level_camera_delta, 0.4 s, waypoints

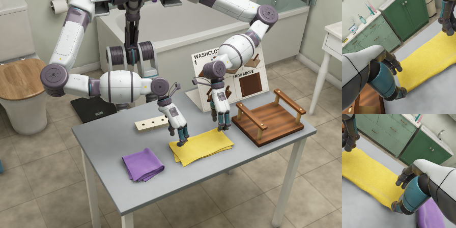R 59 1348 1454, 1 100 1, 55 0 -84, 49, tips 21 23 153, 33 93 154, 9 93 155. L 256 1349 1560, 2 100 1, -39 0 92, 50, tips 21 -23 153, 33 -93 155, 9 -93 154. Base. Camera 2221, 2 64 77, 100 -2 0

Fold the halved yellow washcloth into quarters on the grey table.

R534478489502450498499t500500500i500500500m500500500 L476481487501550499500t500500500i500500500m500500500 B500500500
